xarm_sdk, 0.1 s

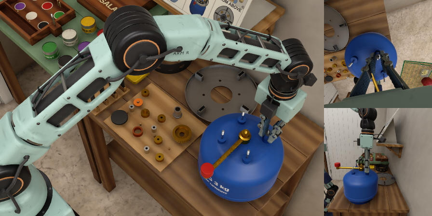R 596 -245 218, 0 0 -100, 4 -100 0, 15. Camera -5 -518 1214, 38 43 -82, 73 -68 -2
arm.set_servo_cartesian([596.2, -244.9, 217.5, 179.8, 0.0, 2.1])
arm.set_gripper_position(94)

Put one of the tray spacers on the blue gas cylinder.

arm.set_servo_cartesian([596.2, -244.8, 217.5, 179.8, -0.1, 2.1])
arm.set_gripper_position(159)
